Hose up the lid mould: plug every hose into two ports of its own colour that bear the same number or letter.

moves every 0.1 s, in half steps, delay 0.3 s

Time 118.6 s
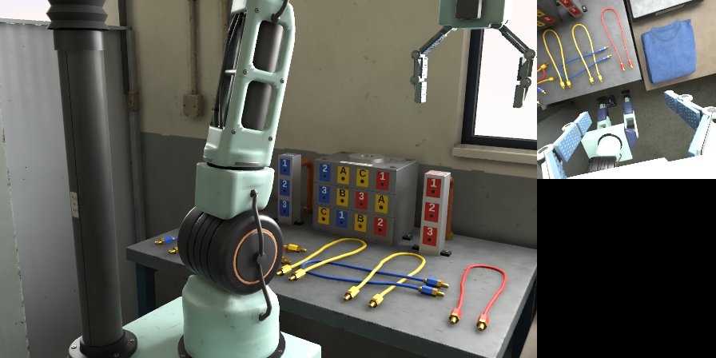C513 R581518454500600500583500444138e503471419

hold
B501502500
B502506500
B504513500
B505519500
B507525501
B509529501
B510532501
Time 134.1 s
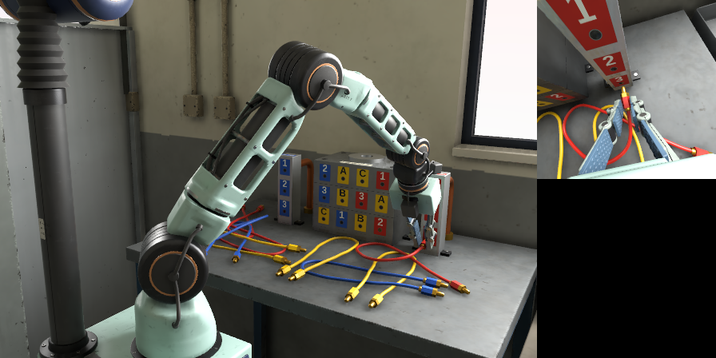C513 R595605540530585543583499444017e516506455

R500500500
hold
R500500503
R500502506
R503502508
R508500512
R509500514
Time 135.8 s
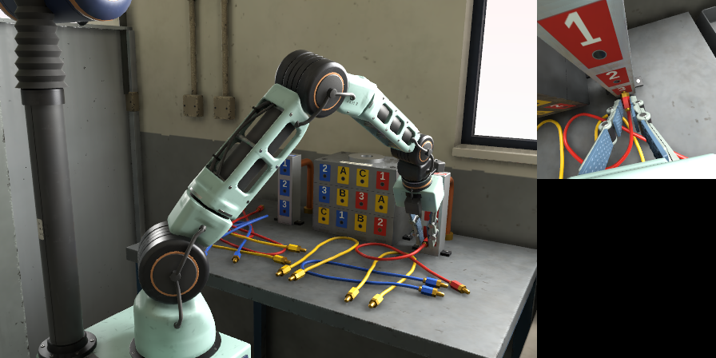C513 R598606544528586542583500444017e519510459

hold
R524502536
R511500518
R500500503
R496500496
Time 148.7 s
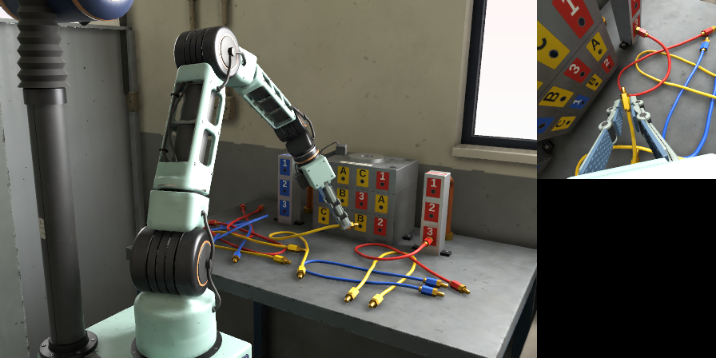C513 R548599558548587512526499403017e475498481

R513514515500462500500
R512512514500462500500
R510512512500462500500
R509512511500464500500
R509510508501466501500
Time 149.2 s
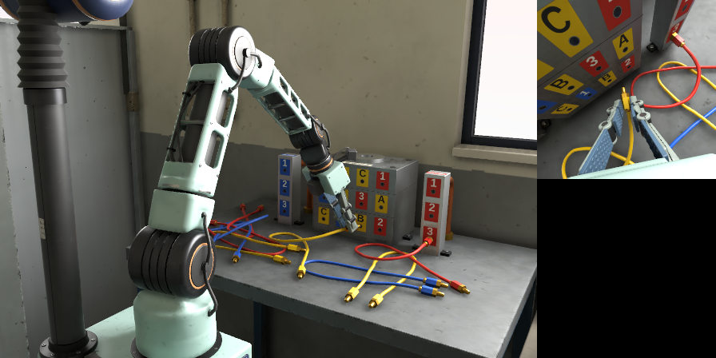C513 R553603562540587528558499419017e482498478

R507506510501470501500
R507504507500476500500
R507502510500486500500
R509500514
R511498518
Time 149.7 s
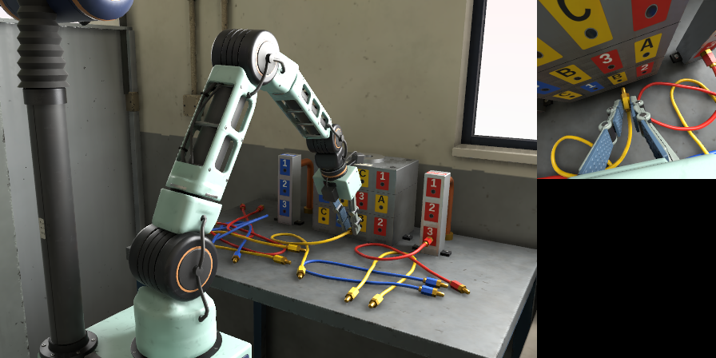C513 R555605565529587540580500440017e492499474

R511500518
R511498515
R509500514
R507498510
hold
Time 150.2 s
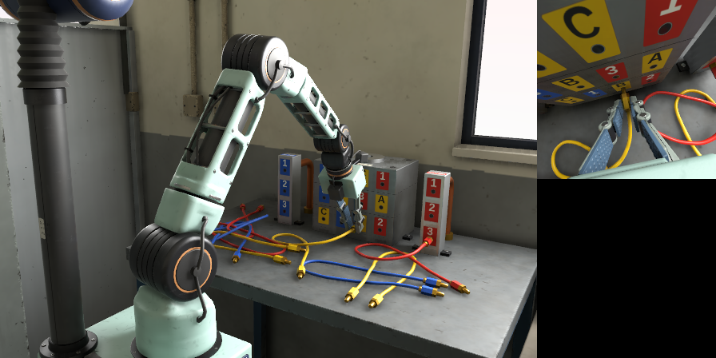C513 R558605569528587541582500443017e496501475

hold
R511498515
R517498523
R521500527
R523498532
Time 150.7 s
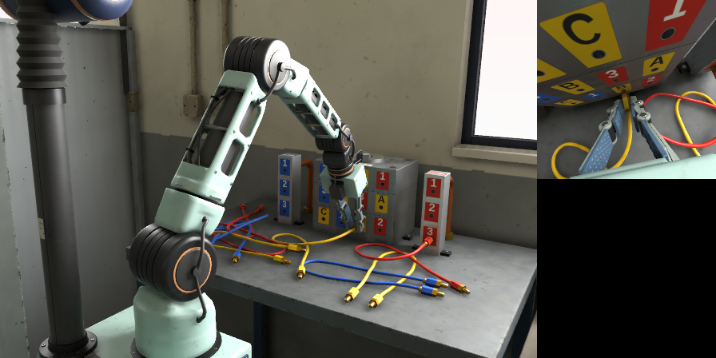C513 R558605570527587540582500443017e497502476

R524498536
R524498533
R523496534
R520496529
R511496515
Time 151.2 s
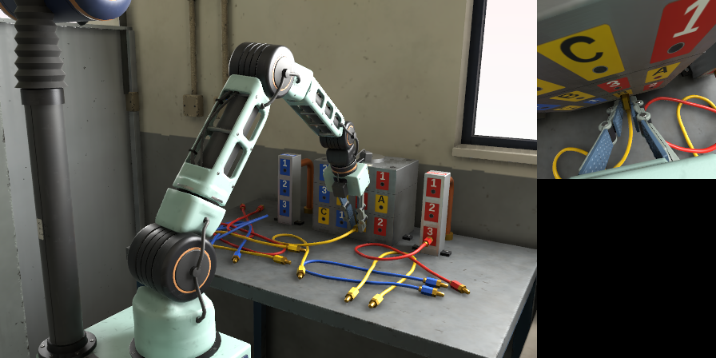C513 R560606572525589538582500443017e499505479

R501496501
R497496494
R494496492503500497500
R493496490
hold
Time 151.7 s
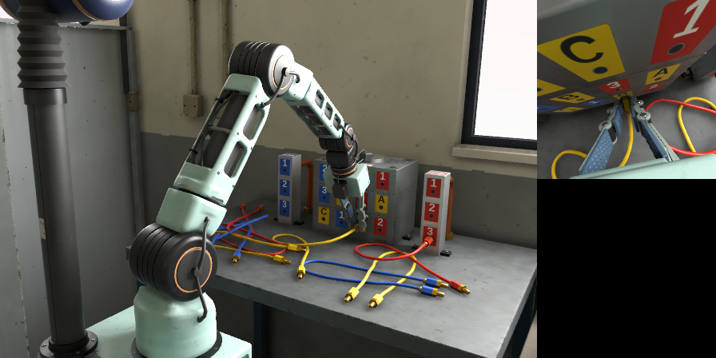C513 R560606573527587540583500444017e499504479

hold
R499498499500500500500
hold
hold
hold
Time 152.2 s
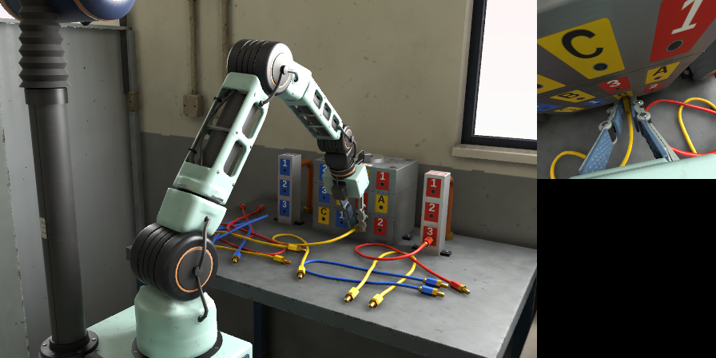C513 R560606573528587541583500443017e498503478

R500500500
hold
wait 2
R500500500500500500513
hold
hold
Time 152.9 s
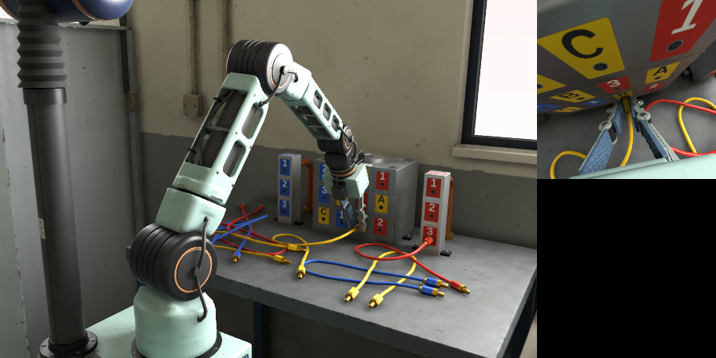C513 R560606573528587541582500443017e498503478

hold
R499496499500502500500
R494478492499508501500
R491462486499516501500
R498458482500524500500
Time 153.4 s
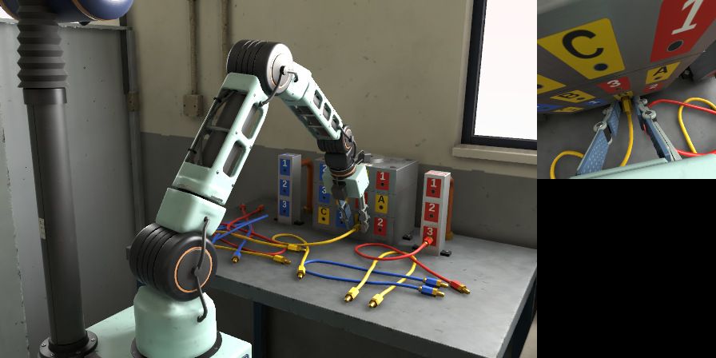C513 R560606573528587541582500443030e498503478

R508464477500528500504
R514470473500532500500
R518470465500536500500
R522474461499538499500
R525476458499538499500
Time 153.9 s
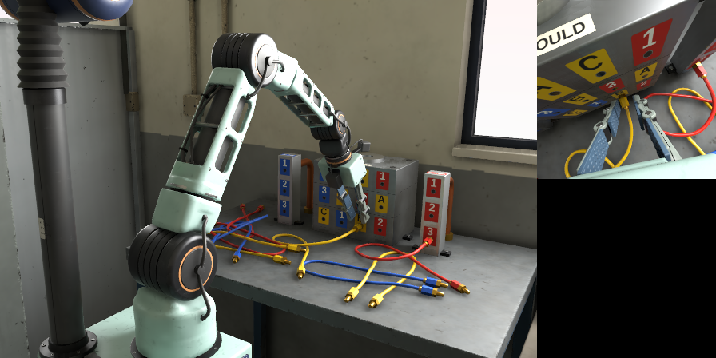C513 R560597569534587536572500431031e491500477

R528482455500536500500
R529484451500538500500
R532486448500538500500
R532488448500538500500
R533492446499538499500
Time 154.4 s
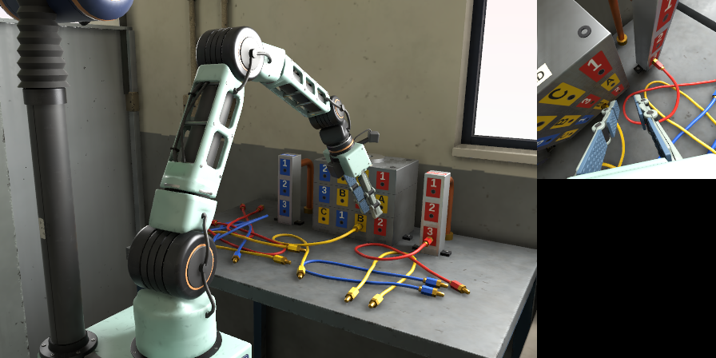C513 R566591558544587522544500410034e485498477

R534494445499538499500
R535498448500536500500
R536502443499538501500
R534504445499538501500
R535506448499538499500
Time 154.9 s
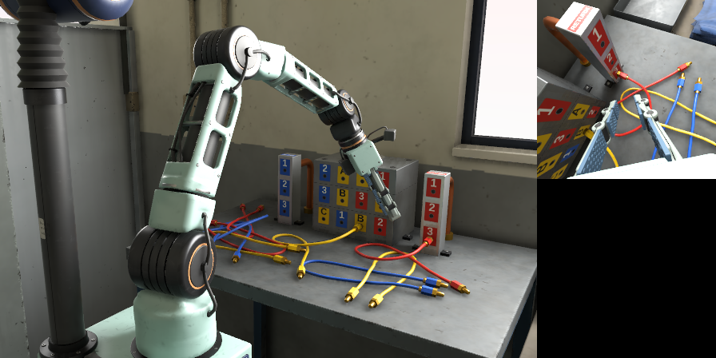C513 R575588543550587505510500400034e484498478

R533510446499536499500
R533512446500536500500
R533514446500538500500
R533514449499538499500
R532518453499536499500
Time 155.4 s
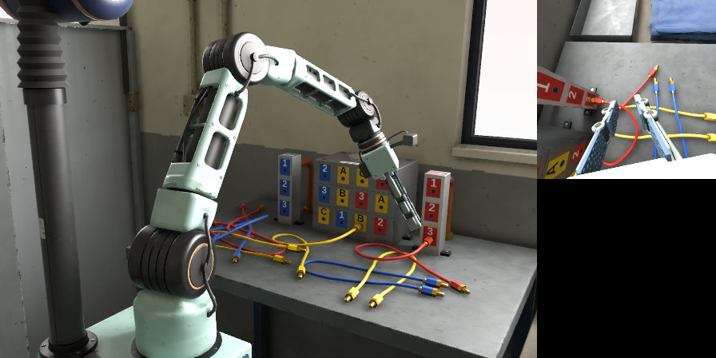C513 R585589528548587487474500403034e488501482

R531520452500538500500
R529520453500538500500
R527520459500536500500
R524520462499536499500
R521522465499536499500
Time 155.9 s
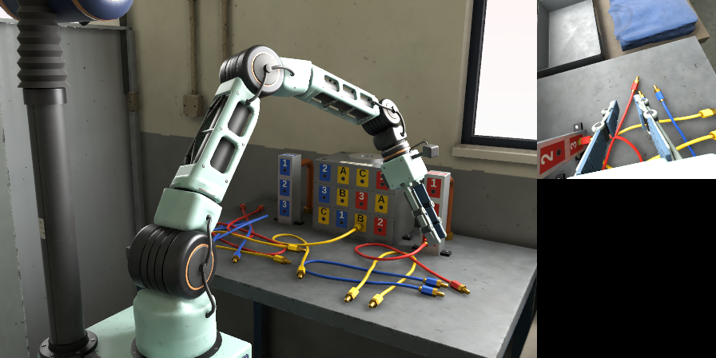C513 R594593514540587471442500419034e495508488

R520522469500534500500
R517520475500530500500
R512520484500524500500
R505516491500518500500
R503508494
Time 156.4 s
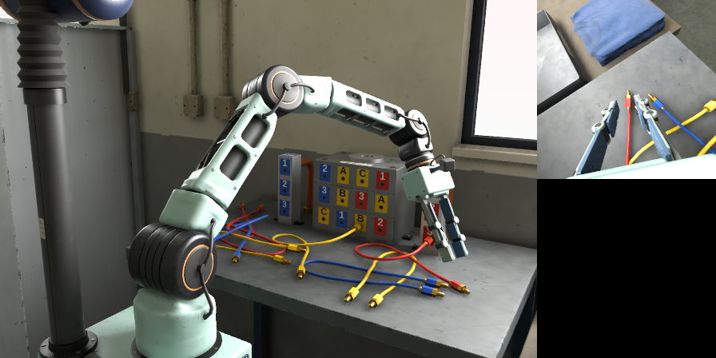C513 R600599504528587459418499443034e505517493

R501502499
hold
hold
R503520494499502499496
R505540488501504499500
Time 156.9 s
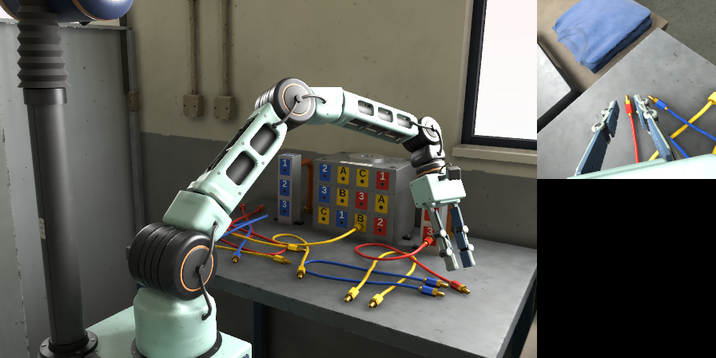C513 R602602502522587455411499455034e509522495

R507546487500504500500
R507538490500504500500
R504528496
R501518499
R496510507
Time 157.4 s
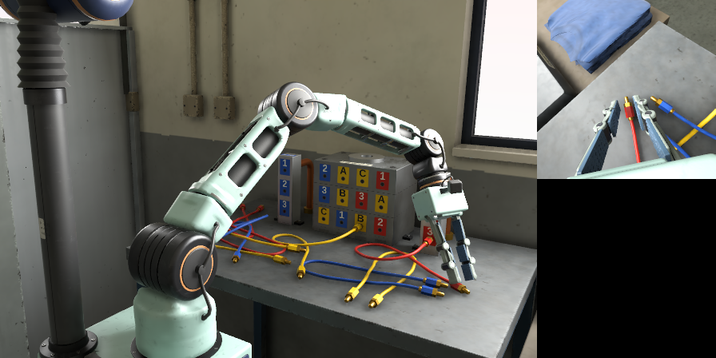C513 R603610499521586454410499457030e511524496

R492504517
R490500523
R490500520
R493500513
hold
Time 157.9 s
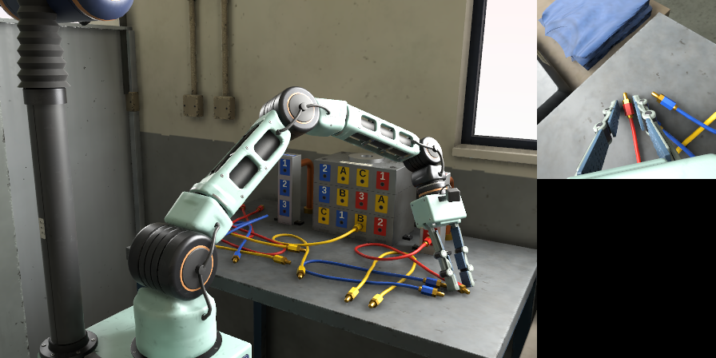C513 R602614501521587454409500458030e511526497

hold
hold
hold
R498500509500486500500
R495500514500472500500
R489500515500466500500
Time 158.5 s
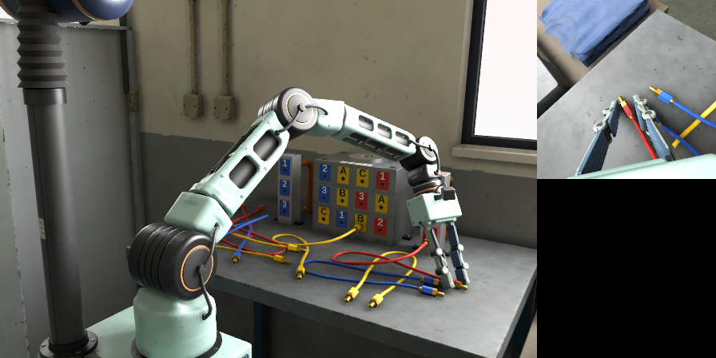C513 R601614504521587454409500458030e511527498

R489500512500468500500
R492500509500480500500
R497500503500492500497
hold
hold
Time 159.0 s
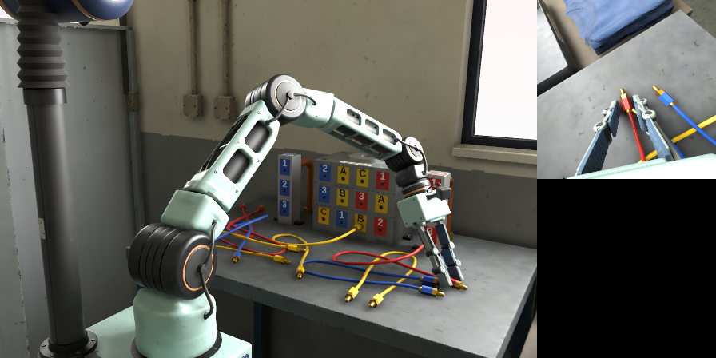C513 R599614507531586461422500437030e505520497

R500500500500502500473
hold
hold
hold
hold
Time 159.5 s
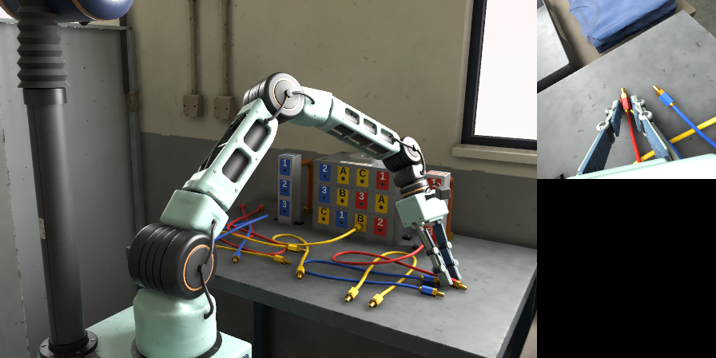C513 R599613507532586461423500436018e504519496

hold
hold
hold
R499482504500490500500
R496464507500480500500
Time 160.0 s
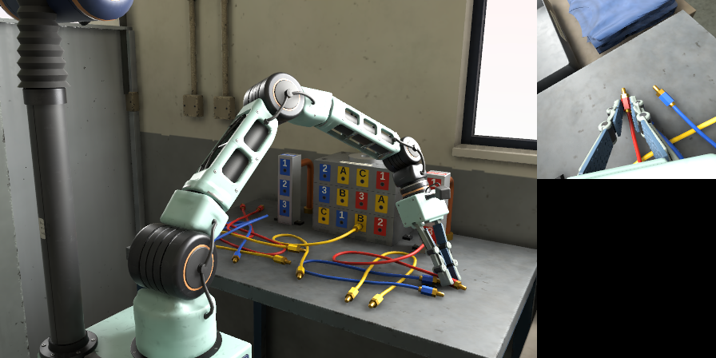C513 R599614507532586461423500436017e504519496

R491448510499474499500
R488442516499470499500
R481442523499466499500
R479448529500464500500
R475458534500464500500
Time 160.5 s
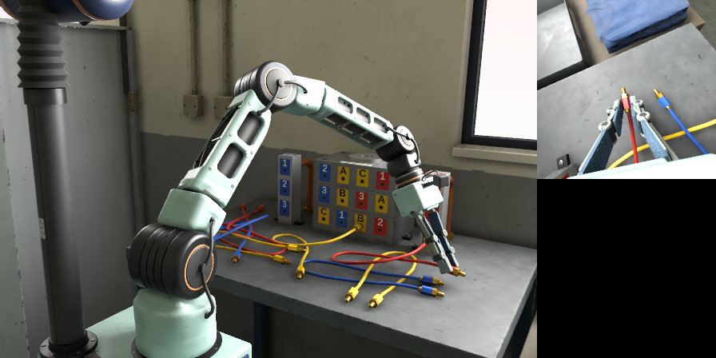C513 R598605509538586466434500425017e500514493

R472464539500464500500
R469470542499462499500
R467476545500462500500
R464482548500462500500
R462486550500464500500
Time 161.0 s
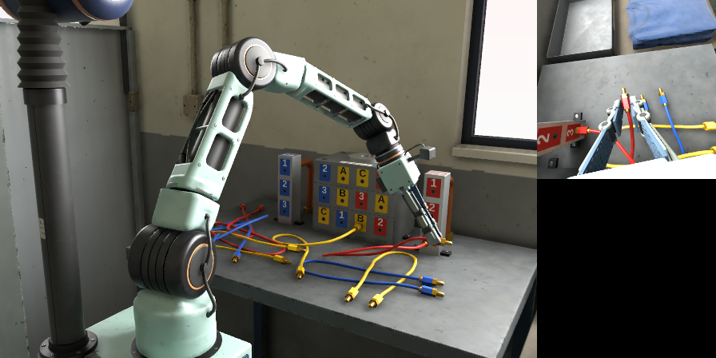C513 R591593518548585481463500407017e490503484

R461490551500464500500
R461492551500462500500
R461494551500462500500
R460496553501462499500
R460500553503464500500
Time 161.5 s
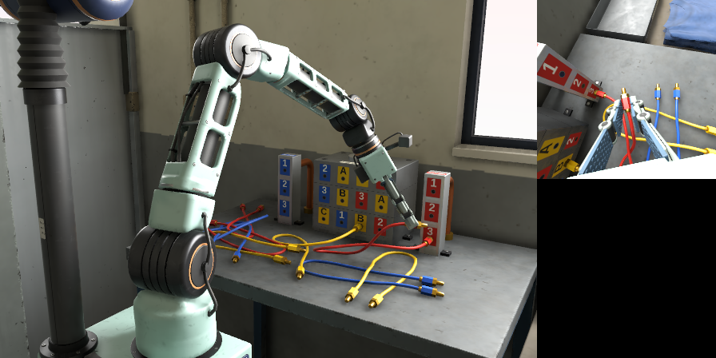C513 R581589531553585499498499400017e484498477

R460500553501462501500
R461502551500462500500
R461504548501462499500
R462504547501464499500
R467504545501464501500
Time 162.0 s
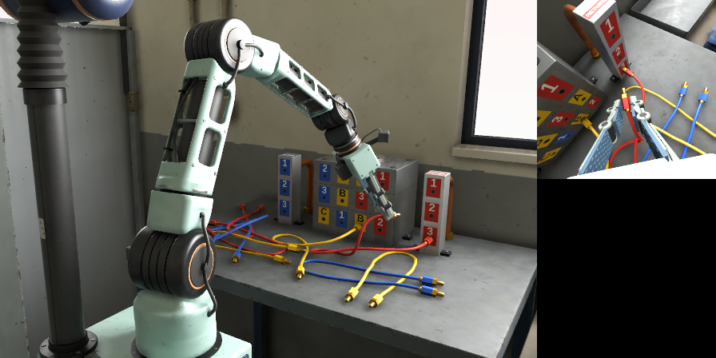C513 R570588546551584518534500406017e481495472

R466504542501462501500
R469504540501462499500
R470504535501464499500
R474506531501466501500
R481504523501472501500
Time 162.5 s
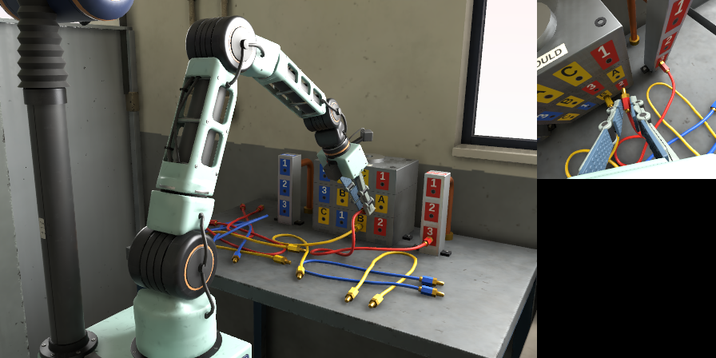C513 R561589558542584535564500423017e482494469

R487502520501478501500
R497500519500486500500
R508500515
R511500515
R512498516
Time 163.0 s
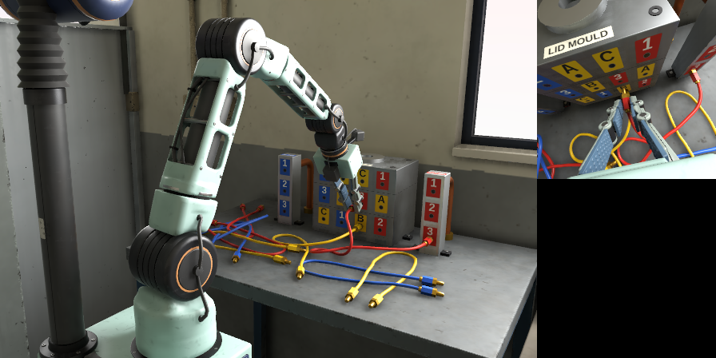C513 R555590565531583546582500443017e486495467

R512500516
R509500514
R506498508
hold
hold
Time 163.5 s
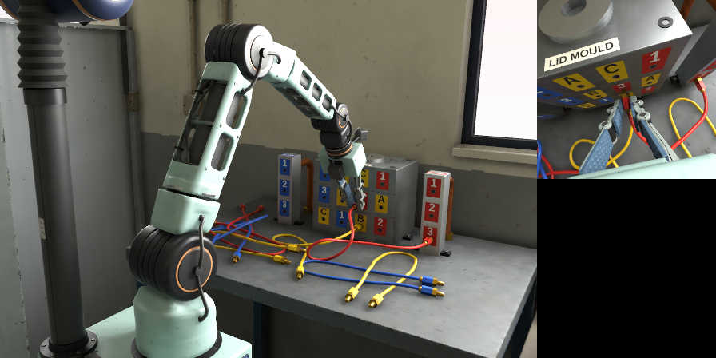C513 R558590569531583546583500444017e489497470

R509498514
R515498522
R517498526
R520498529
R523498534
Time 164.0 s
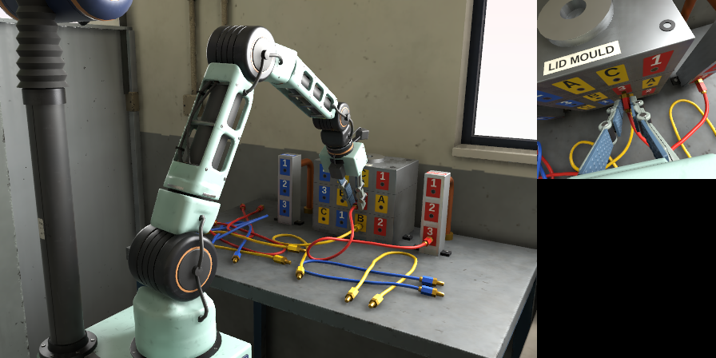C513 R559590571530584545583500444017e490498472

R520496532
hold
hold
R511496515
R502496504
